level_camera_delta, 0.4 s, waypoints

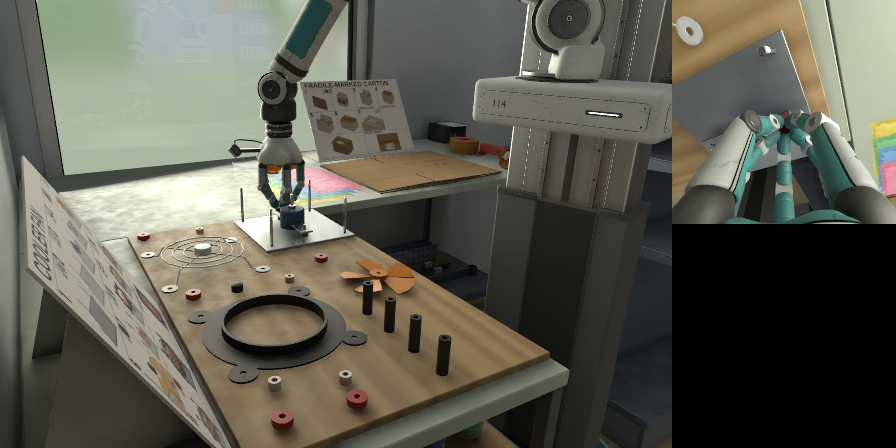R -123 358 1171, 0 100 -1, 74 0 68, 13, tips 0 -14 147, 14 -4 147, 8 12 147, -9 12 147, -13 -2 146. Base. Camera 1243, 0 33 94, 100 -1 0

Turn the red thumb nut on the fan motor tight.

R501506499500587500499t500500500i499500500m500500500r500500500l489492506
